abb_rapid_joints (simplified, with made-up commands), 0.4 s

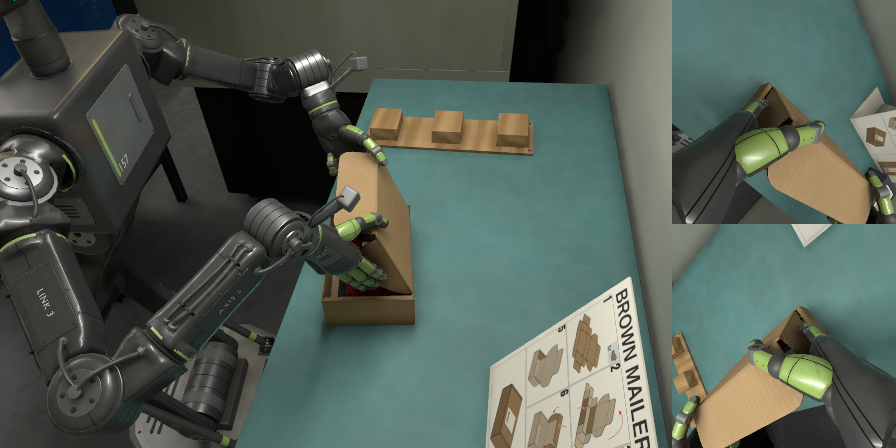R joints 54 50 -51 111 79 -67 123, 487 -95 1046, 3 94 -35, 50 -32 -81, 71, tips 76 62 95, 25 144 96, 4 153 102, -17 146 96, -24 37 54. L joints 46 33 -42 116 59 -81 137, 481 22 1046, 12 -93 -35, -46 -36 81, 79, tips 78 -54 100, 25 -143 96, 4 -153 103, -18 -146 97, -24 -37 54. Torso joints 474. Base. Camera 614 -738 1690, -16 70 -69, 99 12 -11
T_ROB_R: MoveAbsJ [54.4,50.2,-51.4,111.5,78.7,-67.0,123.1], v10, fine, tool0;
T_ROB_R: g_MoveTo 71.3;
T_ROB_R: Set_thumb [75.5,62.4,95.4];
T_ROB_R: Set_index [25.4,144.1,95.7];
T_ROB_R: Set_middle [4.2,153.4,101.9];
T_ROB_R: Set_ring [-17.5,146.1,96.4];
T_ROB_R: Set_little [-23.6,37.1,54.3];
T_ROB_L: MoveAbsJ [45.9,32.6,-41.8,115.6,58.8,-80.7,137.3], v10, fine, tool0;
T_ROB_L: g_MoveTo 78.9;
T_ROB_L: Set_thumb [78.5,-54.2,99.9];
T_ROB_L: Set_index [25.4,-143.2,96.3];
T_ROB_L: Set_middle [4.2,-153.0,103.0];
T_ROB_L: Set_ring [-17.8,-145.9,96.6];
T_ROB_L: Set_little [-23.6,-37.1,54.3];
Set_torso [474.1];
Set_base [0.0,0.0,0.0];

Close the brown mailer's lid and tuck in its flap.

T_ROB_R: MoveAbsJ [54.3,50.2,-51.4,111.4,79.2,-66.9,122.8], v10, fine, tool0;
T_ROB_R: g_MoveTo 85.9;
T_ROB_R: Set_thumb [84.1,42.3,96.1];
T_ROB_R: Set_index [28.0,137.1,103.8];
T_ROB_R: Set_middle [4.5,153.6,101.1];
T_ROB_R: Set_ring [-17.4,146.4,96.4];
T_ROB_R: Set_little [-23.0,37.0,54.4];
T_ROB_L: MoveAbsJ [45.8,32.6,-41.6,115.5,59.1,-80.4,137.1], v10, fine, tool0;
T_ROB_L: g_MoveTo 69.4;
T_ROB_L: Set_thumb [76.0,-56.5,100.4];
T_ROB_L: Set_index [32.1,-139.9,101.0];
T_ROB_L: Set_middle [3.3,-155.2,99.0];
T_ROB_L: Set_ring [-18.1,-147.6,94.0];
T_ROB_L: Set_little [-22.9,-37.5,54.4];
Set_base [0.2,0.0,0.0];
